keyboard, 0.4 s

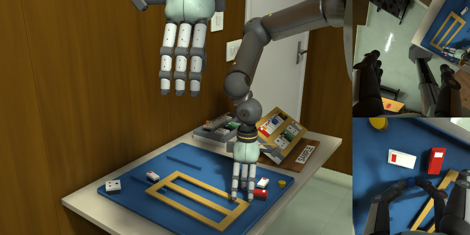R 196 573 944, 0 100 0, -25 0 -97, 18, tips 0 -19 145, 23 100 132, 0 16 147, -23 100 131. L 23 141 583, 0 100 0, 28 0 96, 126, tips 0 76 145, 23 -74 147, 0 -74 147, -23 -74 147. Base. Camera 598, -1 35 94, 100 2 0

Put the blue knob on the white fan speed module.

R> r7 x17 thumb 0 10 -4 index 0 -11 8 middle 0 -12 -7 ring 0 -9 7
